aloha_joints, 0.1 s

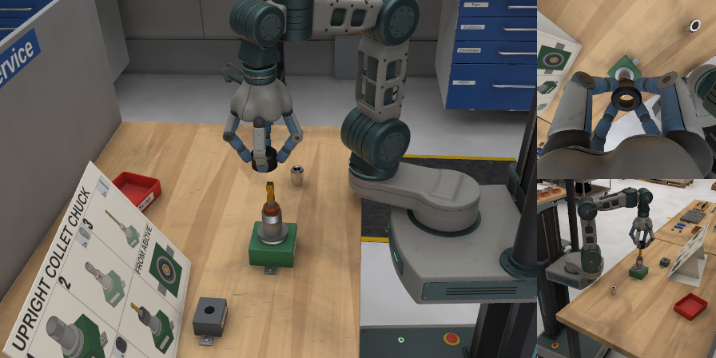R joints 25 -57 -9 95 -7 93 -138, 443 85 229, 1 0 -100, -100 6 -1, 43, tips 0 -31 157, 31 0 157, 0 31 157, -31 0 157. Torso joints 538. Base. Camera 381 1015 834, 5 -81 -58, -100 -2 -5
[0.431, -0.991, -0.164, 1.662, -0.118, 1.632, -2.406, 0.27, 0.000, -0.031, 0.157, 0.031, 0.000, 0.157, 0.000, 0.031, 0.157, -0.031, 0.000, 0.157, 0.538, 0.000, 0.000, 0.000]

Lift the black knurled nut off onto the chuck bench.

[0.502, -0.933, -0.150, 1.648, -0.064, 1.636, -2.431, 0.18, 0.000, -0.006, 0.145, -0.007, 0.000, 0.135, -0.001, -0.006, 0.135, 0.008, 0.000, 0.134, 0.538, 0.000, 0.000, 0.000]
